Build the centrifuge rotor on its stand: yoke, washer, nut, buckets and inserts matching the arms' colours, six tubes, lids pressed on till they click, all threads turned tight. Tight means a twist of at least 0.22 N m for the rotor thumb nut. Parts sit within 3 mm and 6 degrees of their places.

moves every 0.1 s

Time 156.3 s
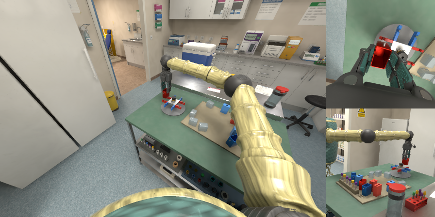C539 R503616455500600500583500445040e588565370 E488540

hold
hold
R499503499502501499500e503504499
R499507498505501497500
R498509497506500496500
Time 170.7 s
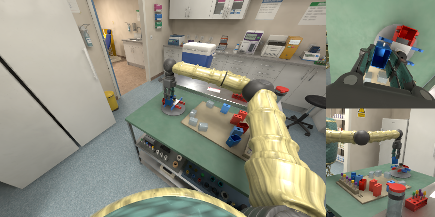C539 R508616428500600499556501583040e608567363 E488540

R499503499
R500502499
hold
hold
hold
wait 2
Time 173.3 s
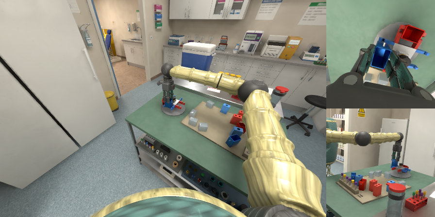C539 R508623429503600497556501583040e606570364 E488540

R503518498503500504500
R501520498
R500520499
R500517500
R500513500
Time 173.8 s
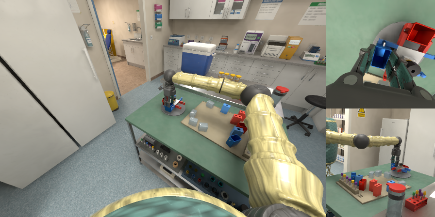C539 R509634428500600499556501583040e609574363 E488540

R500509499e499508501
R499507499
R500506500
R500502500
hold
hold
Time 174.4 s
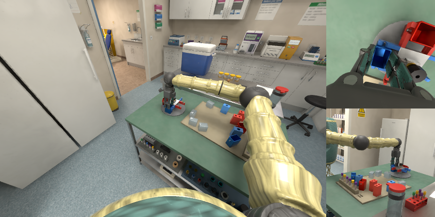C539 R509637428500600499556501583040e609577363 E488540

R500502500500500499510
R500502500500500499506
hold
hold
R499495499
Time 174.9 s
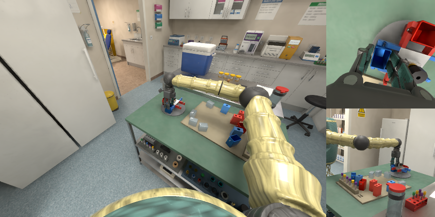C539 R509638428500600499556500583046e609577363 E488540

R499489500
R500483499
R502479498500499500500
R505483495500498500500
R508491493500498500500
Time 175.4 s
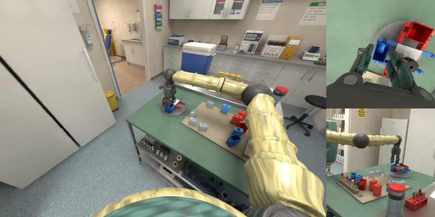C539 R510630427500600500555500584046e610573362 E488540

R513497489500497500500
R517499486499495500500
R522500482499494500503
R526500478500493500500e528504483
R531500474500491500500
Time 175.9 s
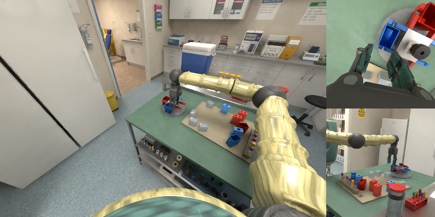C539 R520629419500600500547500588049e622573356 E488540

R536500471500490500500
R539499469499490500503
R542499466499489500500
R543499464499488500500e541503462
R544499463499488500500e542506458
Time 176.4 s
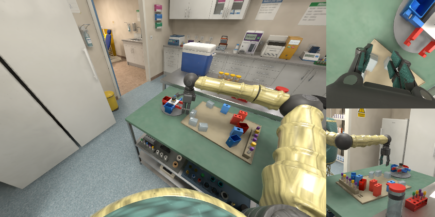C539 R542629402500600500528500596052e643573338 E488540

R545499464499488500500
R545499464499488500500
R544500463499488500500
R544499463499488499500
R545499464499488499500
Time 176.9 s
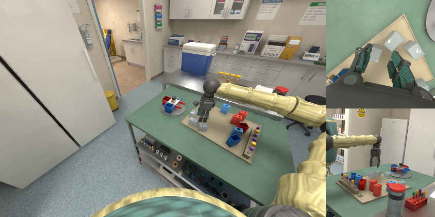C539 R566629382500600500506500600052e663575313 E488540

R545499464499488500500
R544500464499488500500
R543500464499488500500
R540499467499489499500
R536499471500491499500
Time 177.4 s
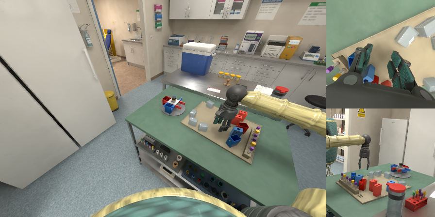C539 R589629364500600500484500599052e677578282 E488540

R531499474500492500500
R527500477499492500500
R523500481499494499500
R518500485499495499500
R513500489499496500500e503499480
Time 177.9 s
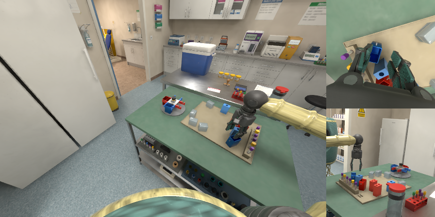C539 R603629352500600500471500596052e681581261 E488540

R509500492500497500500e502497486
R506500495
hold
hold
hold
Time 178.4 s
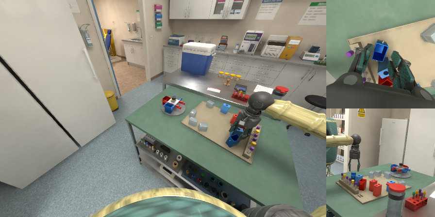C539 R606629350500600500468500595052e681580257 E488540

hold
R501505499
R503511499500501500500
R503517499
R501519500
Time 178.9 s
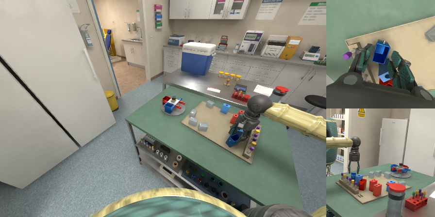C539 R607635350500600500469500595052e681580256 E488540

R499516500
R499510500
hold
hold
hold
hold
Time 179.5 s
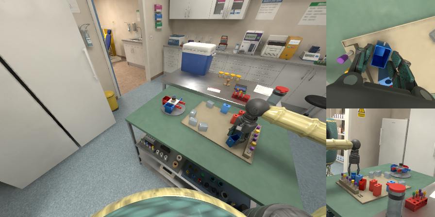C539 R607638350500600500469500595052e681580256 E488540

R499500499500500500480
hold
hold
hold
R500496500
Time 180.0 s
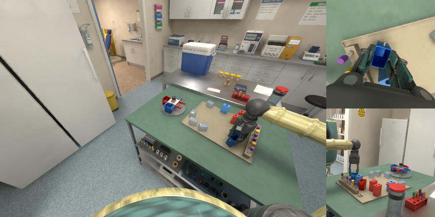C539 R607638350500600500469500595040e681580255 E488540

R500489500500500500491
R499478501
R498466501
R497459503
R495455507499502500500
